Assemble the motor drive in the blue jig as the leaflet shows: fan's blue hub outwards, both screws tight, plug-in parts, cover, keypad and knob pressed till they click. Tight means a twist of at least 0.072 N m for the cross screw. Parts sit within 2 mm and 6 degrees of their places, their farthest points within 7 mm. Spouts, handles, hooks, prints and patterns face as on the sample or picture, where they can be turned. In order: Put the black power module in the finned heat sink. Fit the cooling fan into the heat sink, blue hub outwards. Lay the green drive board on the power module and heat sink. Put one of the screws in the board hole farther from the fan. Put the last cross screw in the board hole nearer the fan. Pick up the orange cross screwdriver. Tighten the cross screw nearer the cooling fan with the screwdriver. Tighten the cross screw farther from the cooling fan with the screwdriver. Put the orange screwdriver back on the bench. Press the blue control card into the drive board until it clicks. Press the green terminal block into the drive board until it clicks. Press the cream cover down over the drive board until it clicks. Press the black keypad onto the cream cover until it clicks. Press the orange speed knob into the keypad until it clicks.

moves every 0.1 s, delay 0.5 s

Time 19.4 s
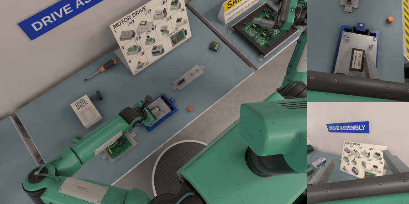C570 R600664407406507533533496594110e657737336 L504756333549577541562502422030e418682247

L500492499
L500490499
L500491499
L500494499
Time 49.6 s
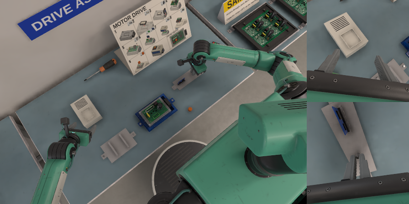C570 R555761388501600500456500590007e647717374 L425737308507577564599500488079e423666184

R472474463499501500500e463480525
R470479461e458481523
R469483460500501500500e453481520
R468486460500501500500e450480518
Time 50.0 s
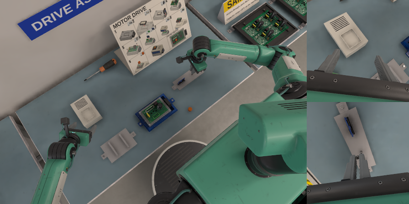C570 R550748382501600501456500590007e641710382 L425736308507577564599500488079e423666184

R468489459e447478515
R468492459499501501500e446484508
R467495459499502501500e445489502
R467499458e444493496
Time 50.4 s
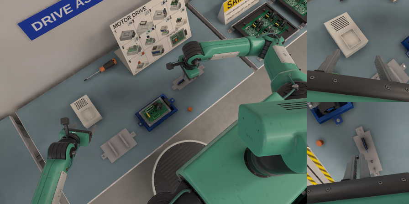C570 R537738366501600501458500591007e624702391 L425737308507577564599500488079e423666184

R468502459500501500500e445501489
R468505459500501500500e447500487
R469511460500501501500e451497486
R470517463500501501500e457503482
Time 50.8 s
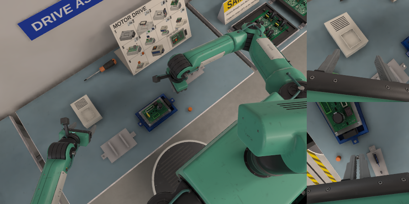C570 R522735348501600501459500591007e601694395 L425737308507577564599500488079e423666184

R475524469
R482529475499501501500
R491526486
R497519494
